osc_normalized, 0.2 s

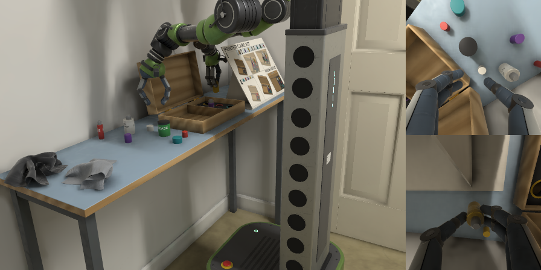R 436 -287 91, -2 -13 -99, -9 99 -13, 21, tips 0 -18 145, 12 20 147, -12 20 147. L 405 183 118, -1 -1 -100, 71 70 -1, 36, tips 0 28 145, 12 -26 147, -12 -26 147. Base. Camera -478 1200 443, 53 -78 -33, -84 -54 -4

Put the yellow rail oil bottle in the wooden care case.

[-0.056, 0.111, -0.066, -0.130, 0.023, 0.135, 0.90, 0.000, 0.000, 0.000, 0.000, 0.000, 0.000, 0.000, 0.000, 0.000, 0.173, 0.151, -0.002, 0.000, 0.000, 0.000, 0.43, 0.000, 0.000, 0.000, 0.000, 0.000, 0.000, 0.000, 0.000, 0.000, 0.000, 0.000, 0.000]
